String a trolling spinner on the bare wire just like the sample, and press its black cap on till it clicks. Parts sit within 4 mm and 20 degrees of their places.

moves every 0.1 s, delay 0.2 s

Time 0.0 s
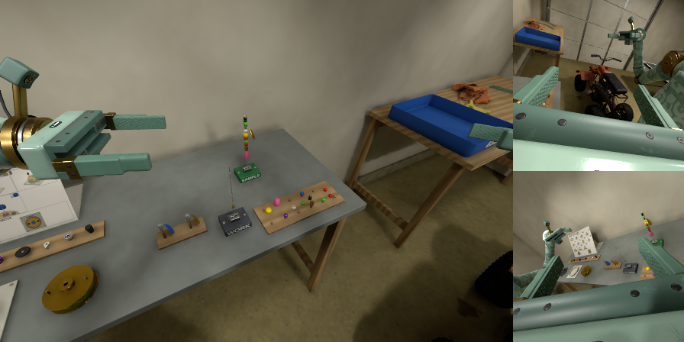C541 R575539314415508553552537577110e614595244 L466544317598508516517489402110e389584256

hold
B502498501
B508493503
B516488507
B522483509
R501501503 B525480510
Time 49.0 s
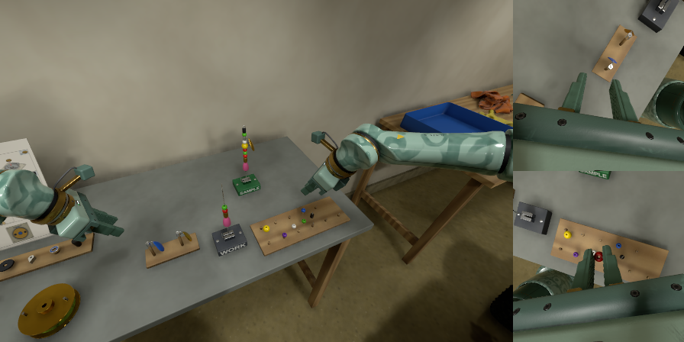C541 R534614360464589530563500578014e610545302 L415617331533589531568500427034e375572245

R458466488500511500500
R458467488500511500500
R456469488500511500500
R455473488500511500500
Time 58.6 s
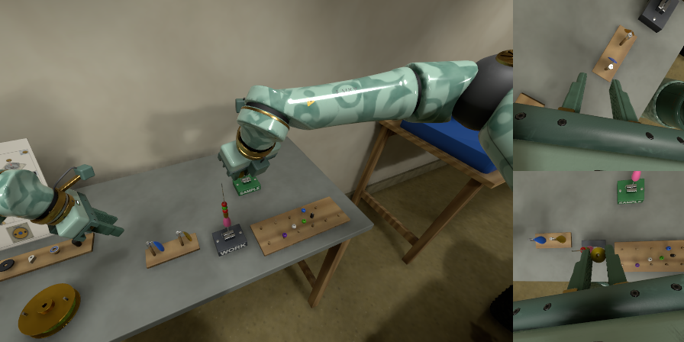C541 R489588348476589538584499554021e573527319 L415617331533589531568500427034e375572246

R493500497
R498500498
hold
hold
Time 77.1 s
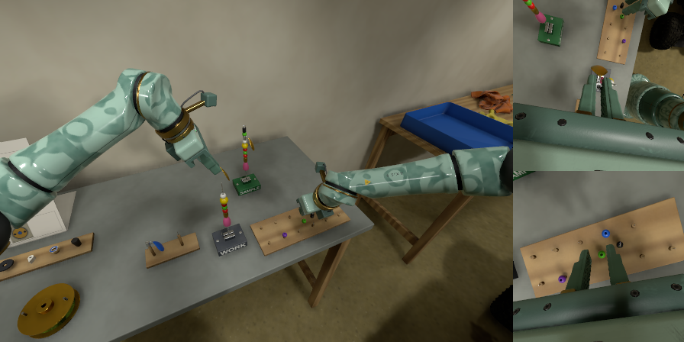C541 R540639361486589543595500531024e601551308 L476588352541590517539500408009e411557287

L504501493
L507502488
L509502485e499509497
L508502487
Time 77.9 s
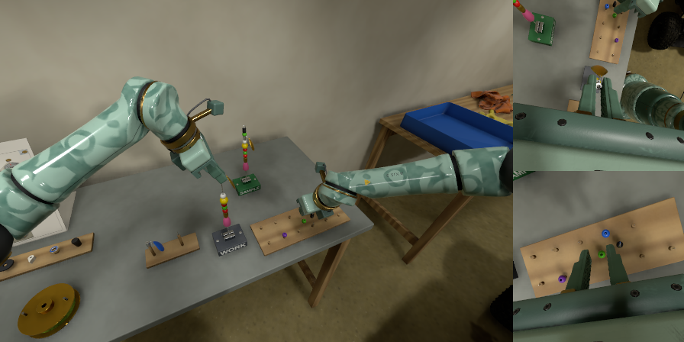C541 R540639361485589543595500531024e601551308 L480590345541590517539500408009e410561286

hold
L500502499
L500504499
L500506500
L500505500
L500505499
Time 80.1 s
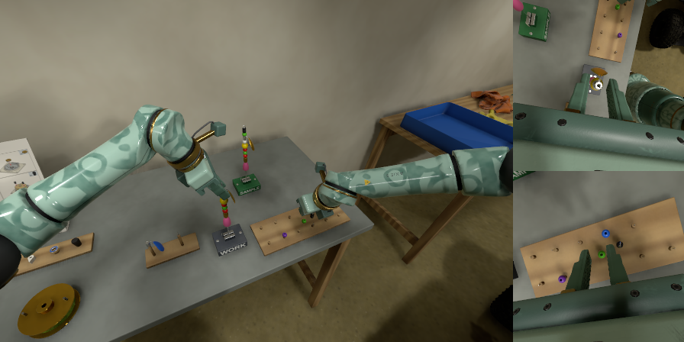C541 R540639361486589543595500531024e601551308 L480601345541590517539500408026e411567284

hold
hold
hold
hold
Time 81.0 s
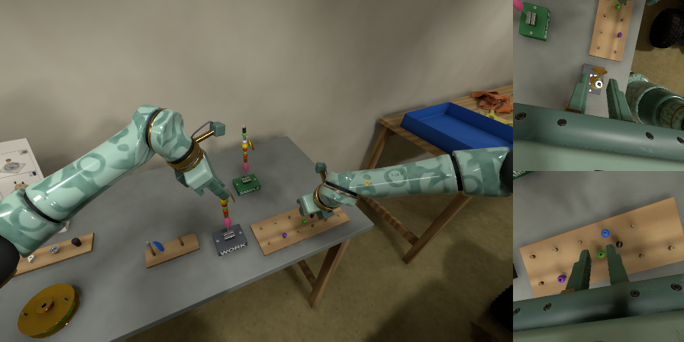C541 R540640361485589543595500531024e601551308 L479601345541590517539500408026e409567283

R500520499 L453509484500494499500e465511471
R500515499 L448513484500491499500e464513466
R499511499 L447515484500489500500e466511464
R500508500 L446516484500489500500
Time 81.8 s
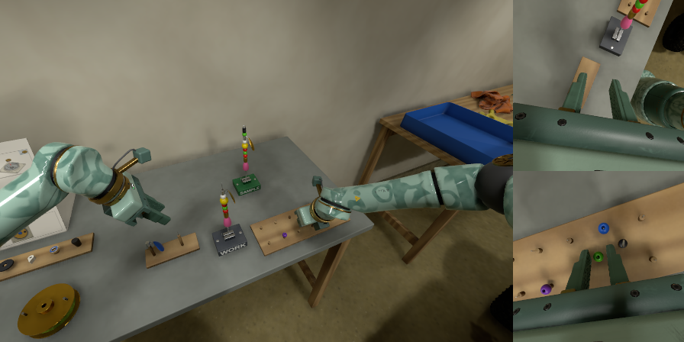C541 R540652361486589543595500531024e597559308 L442610333537589526558500418034e384573259

L469509491500493500500
R501500500501500500495 L481505494500496500500
L491503497
R500500499500500500500
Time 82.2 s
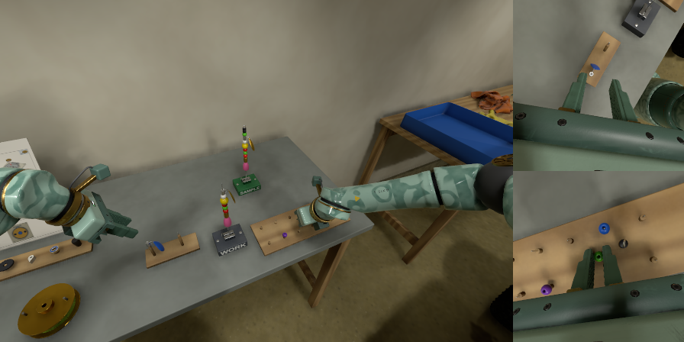C541 R540652362486589543595500531014e597559308 L424615328534589531567500426034e376573246

L500500500
hold
R500499500
R500493500
R500485500
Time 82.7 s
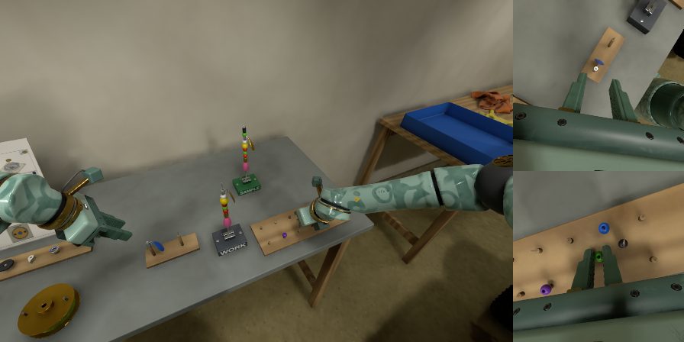C541 R540652361486589543595500531014e597559308 L422616328533589531568500427034e375573244

R498473499
R495462498e505476502
R485455495500497500500
R475454492500495499500
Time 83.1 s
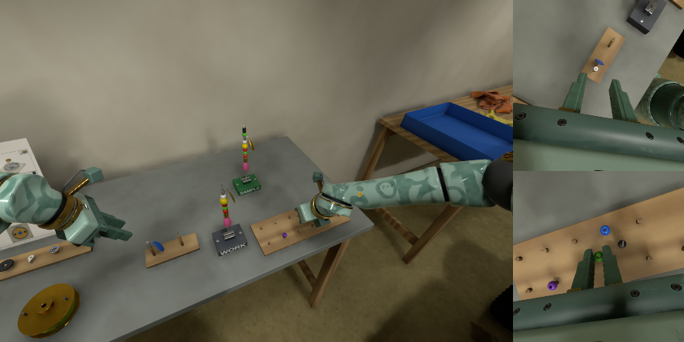C541 R540644361486589544595500531014e600553308 L422616328533589531568500427034e375573244

R469455491499494499500
R466454491500494500500
R466455490500494500500e486476508
R467456490500494500500e484474508
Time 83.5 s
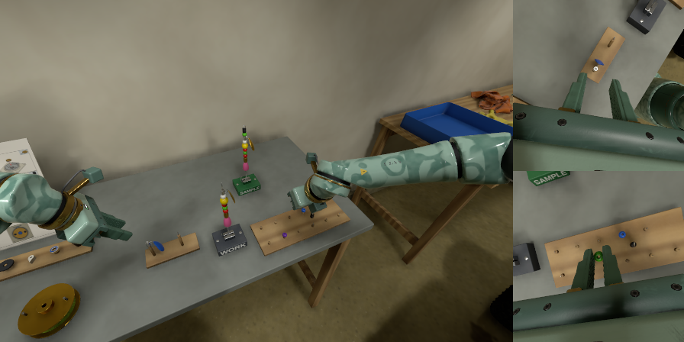C541 R529625359483589542593500538014e597543311 L422616328533589531568500427034e375573244

R466455490500494500500
R465457490499494500500
R463458490499493500500
R461461489500493500500
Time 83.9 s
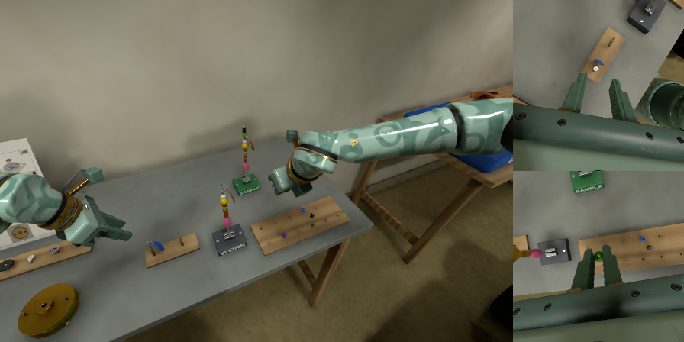C541 R516608355480589541589500545014e592534313 L422616327533589531568500427034e375573245

R457467488500494500500
R454473487500496500500
R454484487e459489507
R458494488e462492505
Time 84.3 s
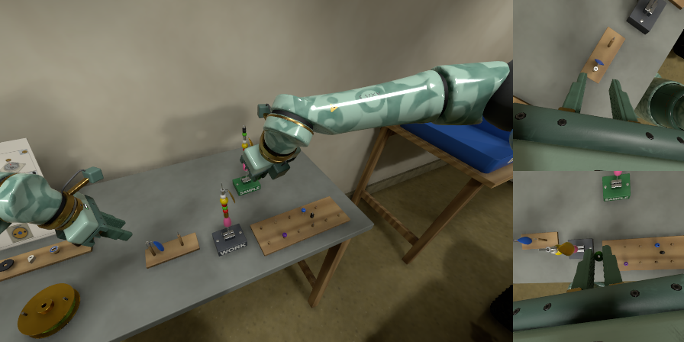C541 R497590350476589538585500553014e577524317 L422616328533589531568500427034e375573245

R469500492
R482501495
R492501497
hold
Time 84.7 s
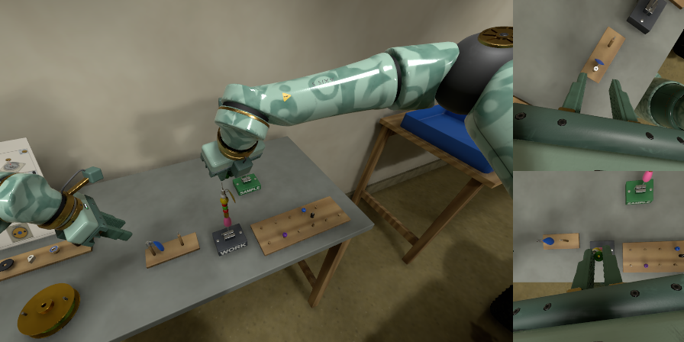C541 R482588347476589538584499554014e566522319 L422615327533589531568500427034e375573244

hold
hold
R501501500
R501503500
R500505500
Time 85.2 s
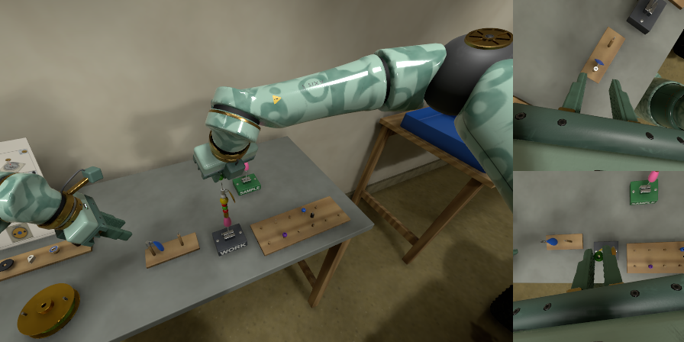C541 R480588346476589538584500554014e563522319 L422615327533589531568500427034e375573244

R500505500
R500505500
R501505499
R501505499
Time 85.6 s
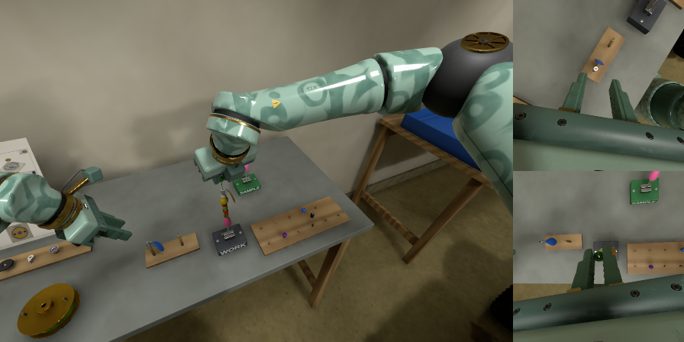C541 R480590346476589538584500554014e563524319 L422615327533589531568500427034e375573244

R500505499
R500504500
hold
hold
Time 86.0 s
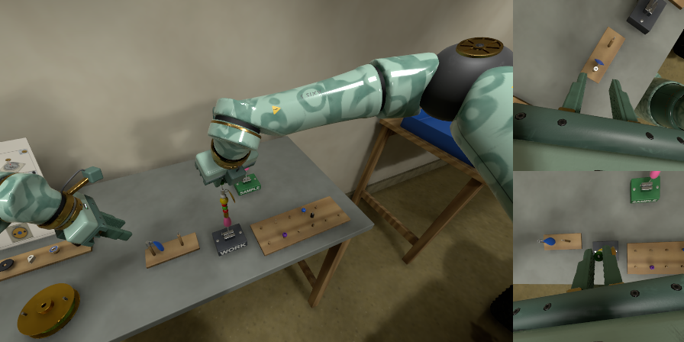C541 R480592346476589538584500554014e563525319 L422615327533589531568500427034e375573244

hold
R500503499
R500506499
R500508500
R500507500500500500513
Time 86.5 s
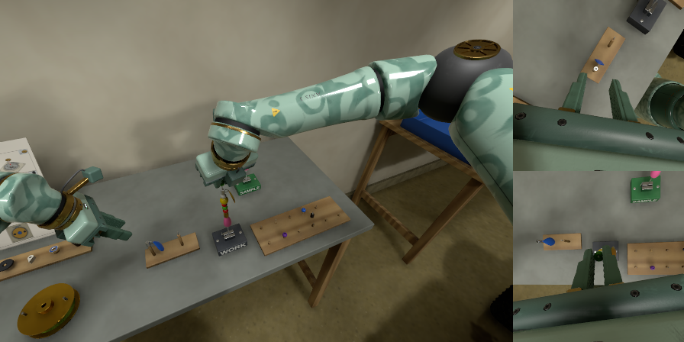C541 R480594346476589538584500554014e563526320 L422615327533589531568500427034e375573244

R500505499
hold
hold
hold
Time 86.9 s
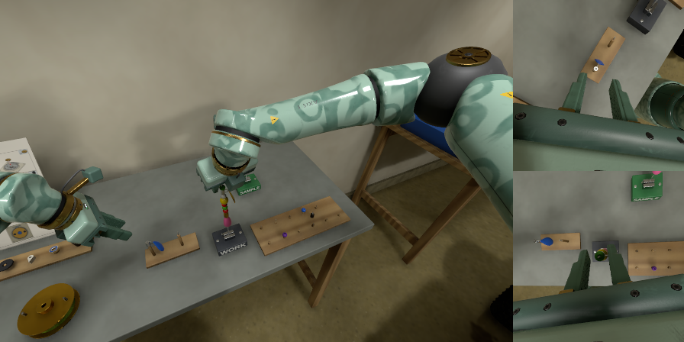C541 R480596346476589538584500554027e563527320 L422615327533589531568500427034e375573244

R501499500
hold
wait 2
R503499495
R508500489
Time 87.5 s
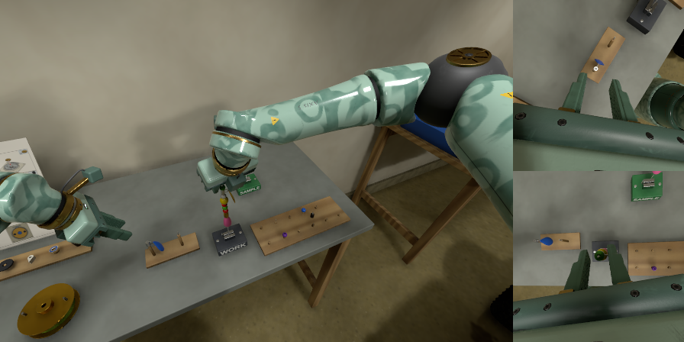C541 R480596346476589538584500554027e563527320 L422615327533589531568500427034e375573244

R517502482
R525505478500499500494
R535513486500496500500
R541521499500494500500
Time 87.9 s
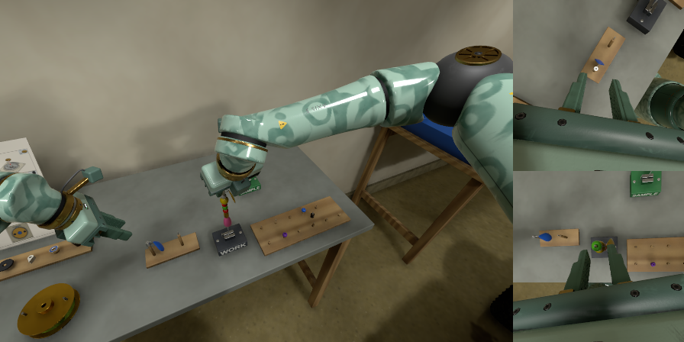C541 R484597342476589539584500554027e566527319 L422615327533589531568500427034e375573244

R542527512500492500500
R540528519500492500500e540515489
R539528522500492500500e535513488
R539527522500493500500e532514487
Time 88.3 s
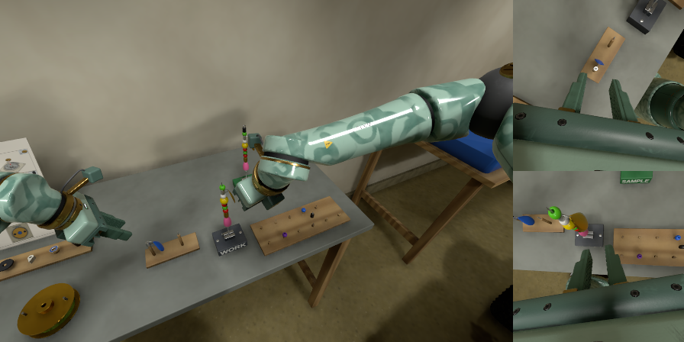C541 R501606341472589536578500562021e586533316 L422615327533589531568500427034e375573244

R539527522500493500500e528515487
R539527523500493500500e523513488
R539528522500492500500e520510489
R538527522501492501500e516510490
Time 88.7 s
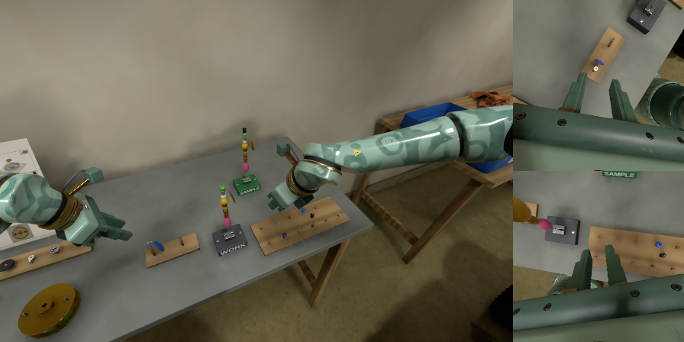C541 R518619351468589532571500570021e598539310 L422616328533589531568500427034e375573244

R538527522501493501500
R538527521501493500500
R535525520501493500500
R530521518500494500500
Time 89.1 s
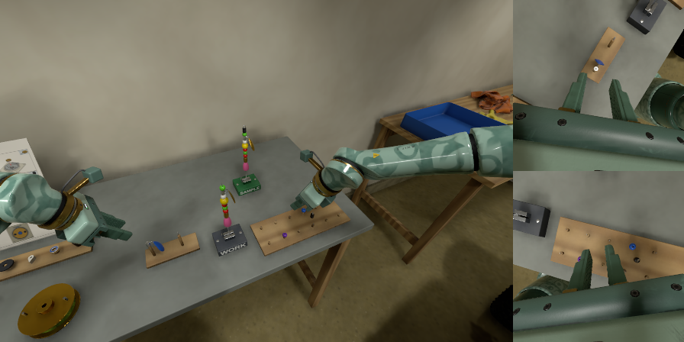C541 R533629359464589529564500577021e603543307 L422616328533589531568500427034e375573244

R522514512500496500500
R514508507501497500500
R506503503
hold
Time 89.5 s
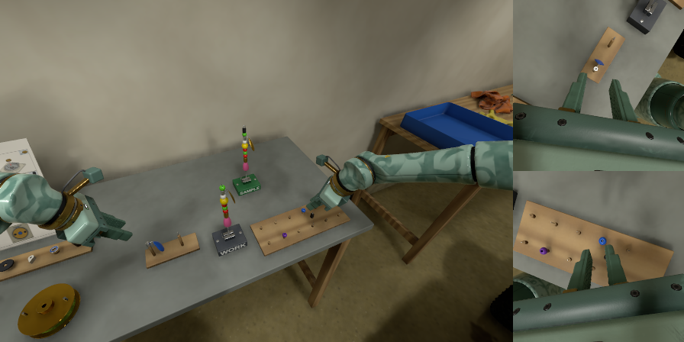C541 R546638366462589526557500582021e605549305 L422616328533589531568500427034e375573244

hold
hold
hold
R500505499
R500511500
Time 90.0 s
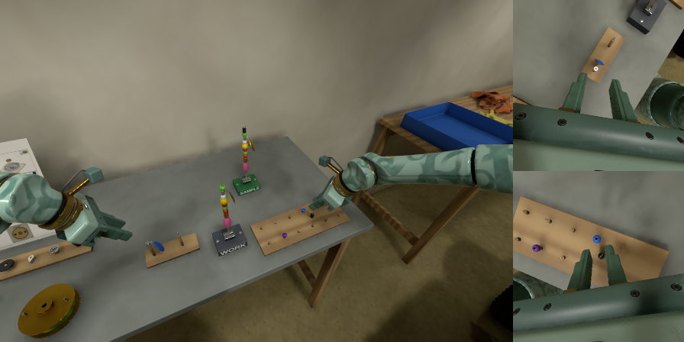C541 R547639367461588526556500583021e605550305 L422616328533589531568500427034e375573244

R500518500
R500523500
R499521499
R500516499
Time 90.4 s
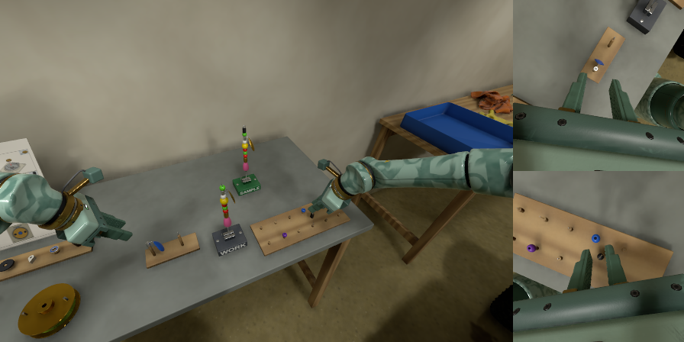C541 R547644367461588526556500583021e603552306 L422616328533589531568500427034e375573244

R500511499
R500508500500500500500
R500505500
hold
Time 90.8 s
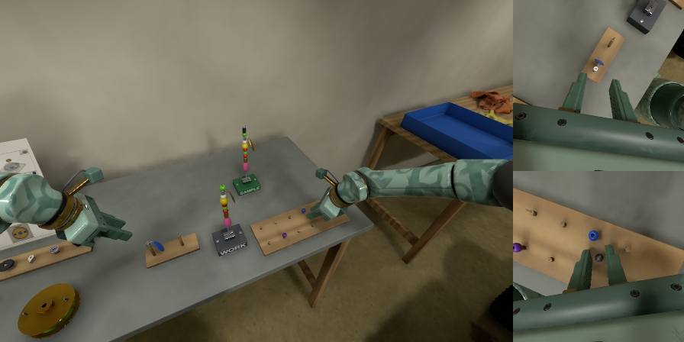C541 R547651367461588526556500583021e601558306 L422616328533589531568500427034e375573244

hold
R500499500500500500480
hold
hold
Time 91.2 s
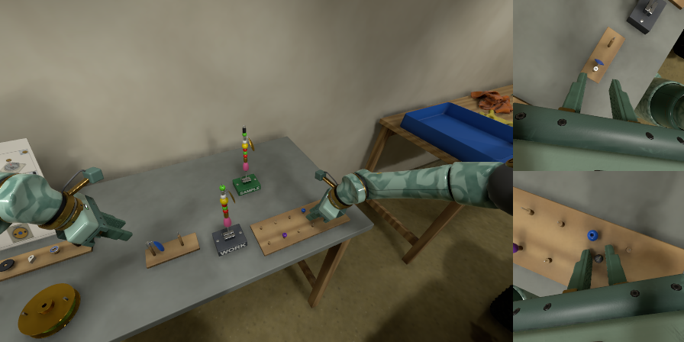C541 R547652367461589526556500583011e600558306 L422616328533589531568500427034e375573244

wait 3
R501494499
R500486499
R498474498
R495464497500501500500
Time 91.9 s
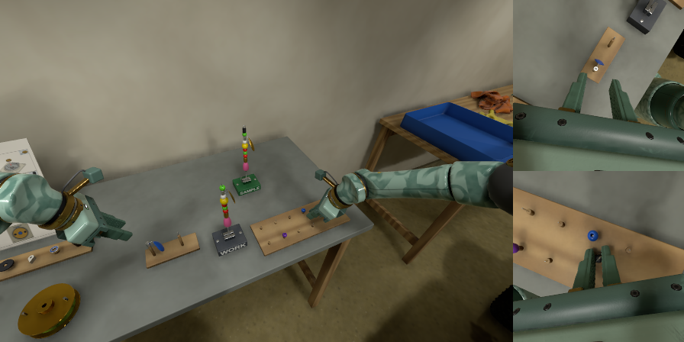C541 R547651367461589526556500583011e601558306 L422616328533589531568500427034e375573244

R488462495500507500500e504470502
R480464492499513500500e498470505
R475466490499517499500e497475504
R472468489499518500500e494482505
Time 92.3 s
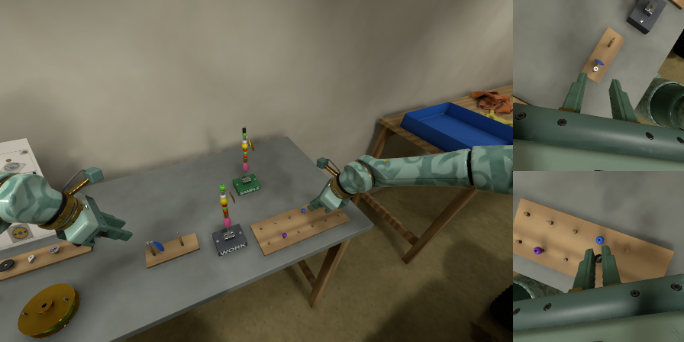C541 R544638366462588528559500580011e604548306 L422616328533589531568500427034e375573244

R471468489500518500500
R472468488500518500500
R471468488500518500500
R471468488499518500500
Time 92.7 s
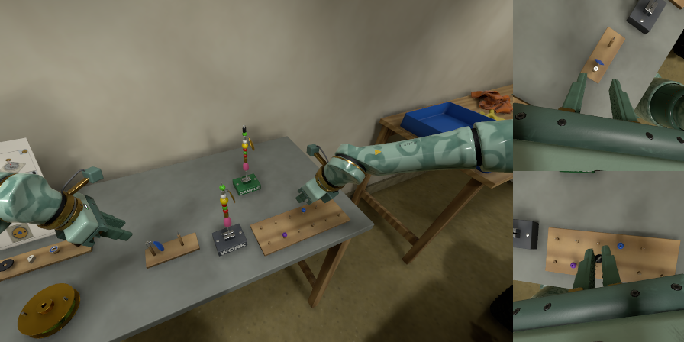C541 R533624361471589536577500563011e602539308 L422615327533589531568500427034e375573244

R472468488499518500500
R472468488500518500500
R472469488500518500500
R472470487500518500500
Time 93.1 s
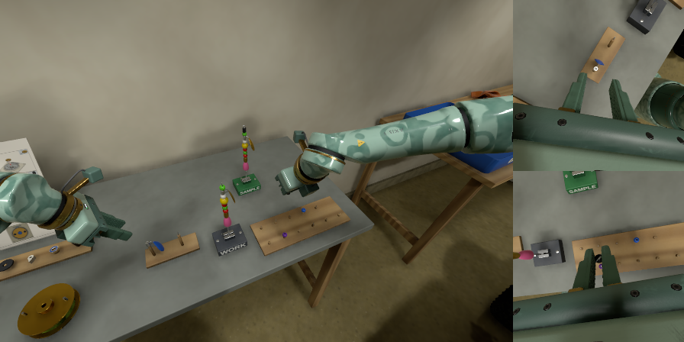C541 R519609356483589543593500538011e591531313 L422615327533589531568500427034e375573244

R473473487499518500500e463478508
R474476488499517500500
R475478489500517499500
R474482488500516499500
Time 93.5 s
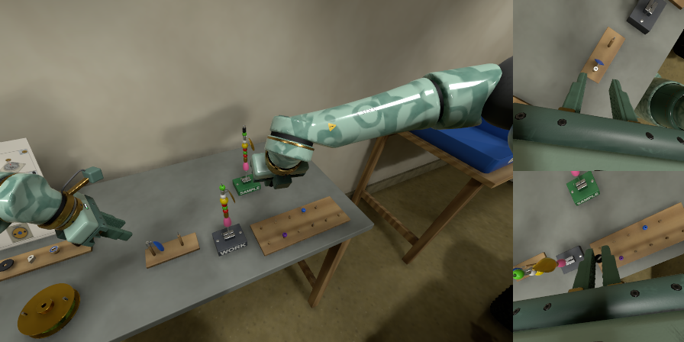C541 R508597351494589546599500512011e576523317 L422616328533589531568500427034e375573244

R470483486500512500500
R465486484
R462491484500501500500
R463497484
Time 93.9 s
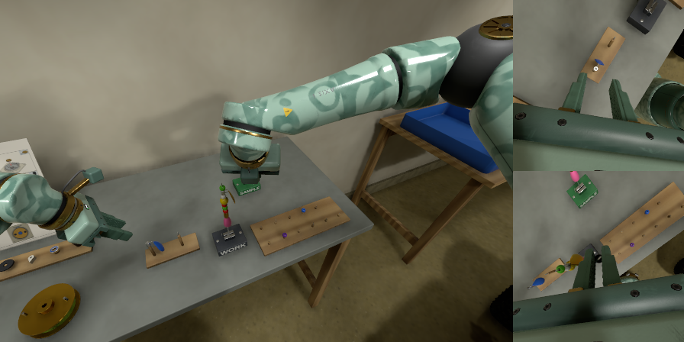C541 R495589346504589546600500492011e560518318 L422616328533589531568500427034e375573244

R472501488
R482502492
R492502496
hold
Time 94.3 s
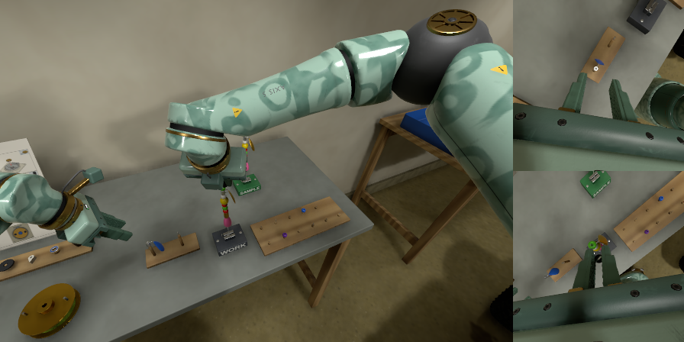C541 R483588341505589546600499491011e549518317 L422616328533589531568500427034e375573245

hold
hold
R501500503
R501500507
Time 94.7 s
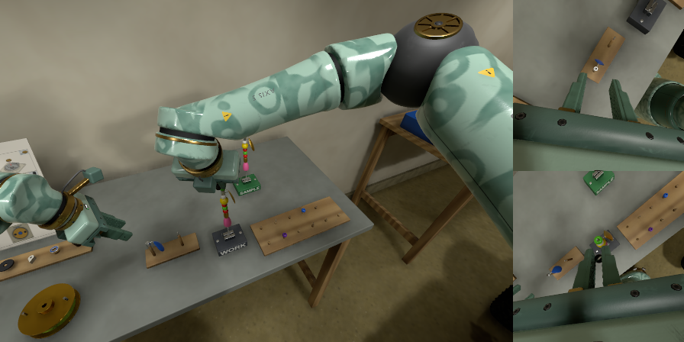C541 R480589340504589546600500492011e547519317 L422616328533589531568500427034e375573244

R502500512
R502501515
R501501513
R500500509
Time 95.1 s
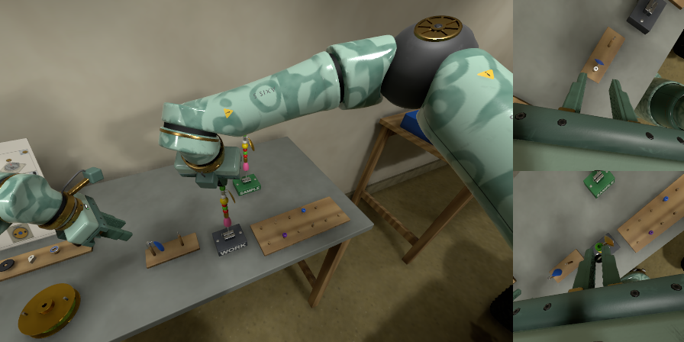C541 R481589344504589546600500492011e548519317 L422616328533589531568500427034e375573244

hold
hold
hold
R501501500
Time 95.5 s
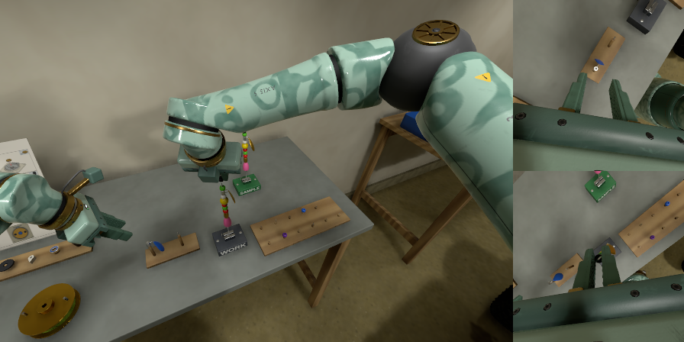C541 R481589347504589546600500492011e548520318 L422616328533589531568500427034e375573244

R501503500
R500505500
R500505499
R500505499
R500505499
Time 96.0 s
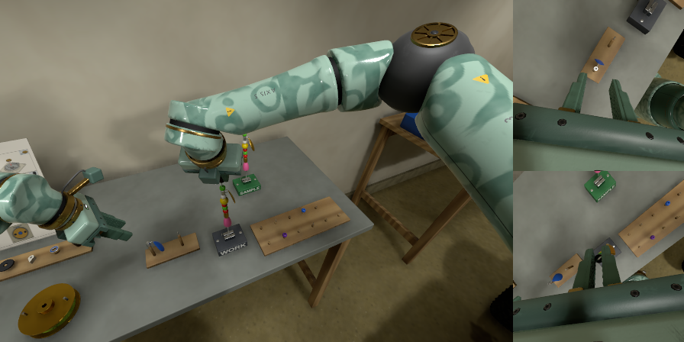C541 R481591348504589546600500492011e548522318 L422616328533589531568500427034e375573244

R500504500
hold
hold
hold
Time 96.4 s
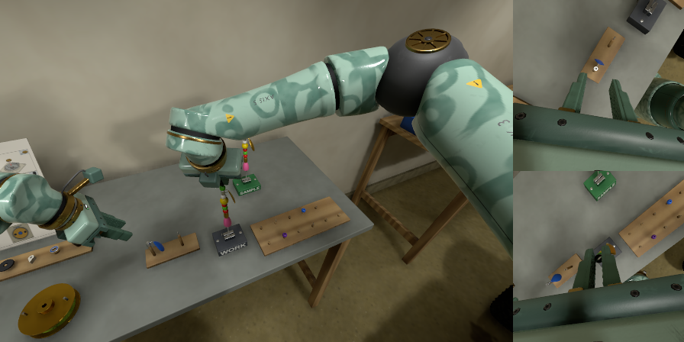C541 R481593347504589546600500492011e547522318 L422616328533589531568500427034e375573244

R501501500
R501503500
R500505499
R500507499
R500510499
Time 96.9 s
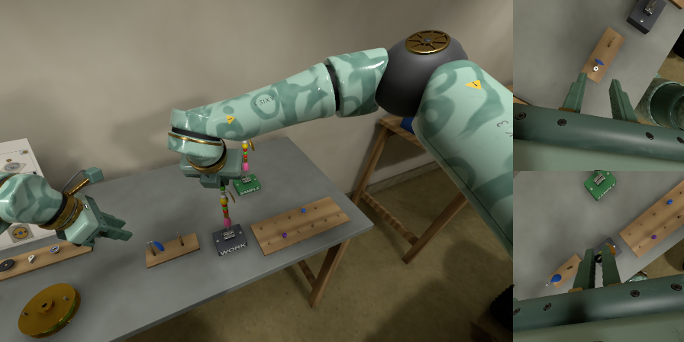C541 R481593348504588547600500492011e548523318 L422616328533589531568500427034e375573245

R500512500
R501514500
R500516500
R500501501499500500500
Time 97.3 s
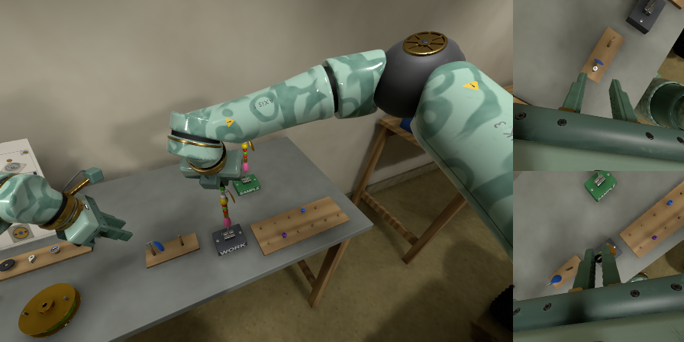C541 R481593348504588548600500492011e547523319 L422616328533589531568500427034e375573245

hold
hold
hold
hold
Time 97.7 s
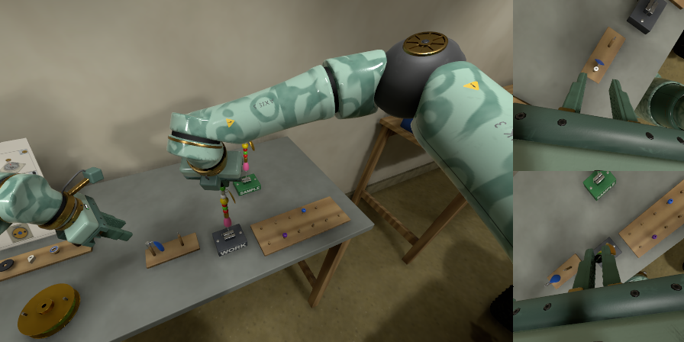C541 R481594347504588547600500492011e547523318 L422616327533589531568500427034e375573244

hold
R500496500500500500500
hold
R500495500
hold
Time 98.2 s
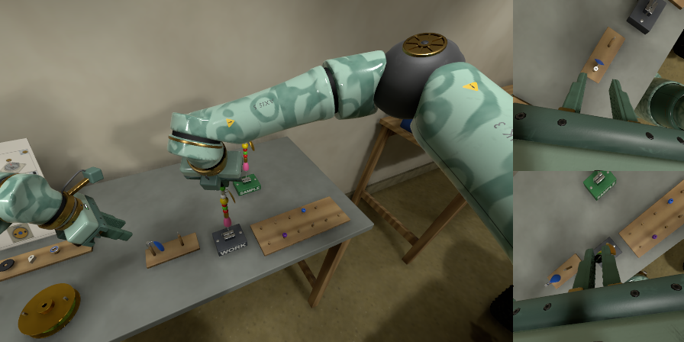C541 R481594347504589546600500492011e547523318 L422616328533589531568500427034e375573244

hold
R500499499500500500500
hold
hold
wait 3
